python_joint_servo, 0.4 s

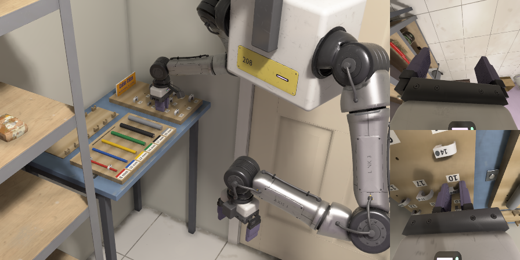R joints -41 12 58 90 41 -77 12, -39 -617 834, 0 0 -100, 94 35 0, 20. L joints 18 33 -64 124 31 -101 71, 275 110 932, 0 0 -100, 0 100 0, 94. Torso joints 525. Base. Camera 1010 742 1903, -55 -61 -57, -75 66 2
right.servo_j([-0.723, 0.215, 1.010, 1.563, 0.720, -1.343, 0.202])
right.gripper.move(0.020)
left.servo_j([0.310, 0.569, -1.118, 2.172, 0.533, -1.755, 1.239])
left.gripper.move(0.094)
torso.move(0.525)
base.move(0.000, 0.000, 0.000)

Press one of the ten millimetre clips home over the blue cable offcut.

right.servo_j([-0.733, 0.214, 1.018, 1.587, 0.727, -1.360, 0.210])
right.gripper.move(0.000)
